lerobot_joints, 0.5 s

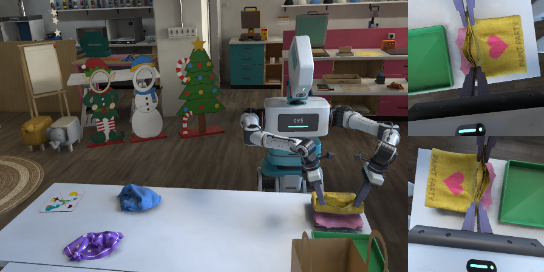R joints 93 3 -86 49 102 -83 -39, 577 45 878, -1 31 -95, 100 -8 -4, 7. L joints 92 29 -85 55 106 -92 -68, 589 186 876, -7 -31 -95, -100 9 5, 7. Torso joints 254. Base. Camera 2013 -302 1725, -93 -9 -35, -8 100 -4
{"right_j1.pos": 93.0, "right_j2.pos": 2.9, "right_j3.pos": -85.6, "right_j4.pos": 49.3, "right_j5.pos": 102.2, "right_j6.pos": -82.8, "right_j7.pos": -38.6, "right_grip.pos": 6, "left_j1.pos": 92.1, "left_j2.pos": 29.5, "left_j3.pos": -85.0, "left_j4.pos": 55.2, "left_j5.pos": 106.0, "left_j6.pos": -91.8, "left_j7.pos": -67.6, "left_grip.pos": 6, "t1.pos": 254.4, "forward.pos": 0.0, "left.pos": 0.0, "turn_left.pos": 0.0}

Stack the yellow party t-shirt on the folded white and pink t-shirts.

{"right_j1.pos": 88.9, "right_j2.pos": -3.1, "right_j3.pos": -85.0, "right_j4.pos": 34.2, "right_j5.pos": 101.9, "right_j6.pos": -83.0, "right_j7.pos": -47.6, "right_grip.pos": 5, "left_j1.pos": 88.9, "left_j2.pos": 22.6, "left_j3.pos": -85.8, "left_j4.pos": 41.7, "left_j5.pos": 105.2, "left_j6.pos": -91.5, "left_j7.pos": -74.7, "left_grip.pos": 4, "t1.pos": 253.9, "forward.pos": 0.0, "left.pos": 0.0, "turn_left.pos": 0.0}
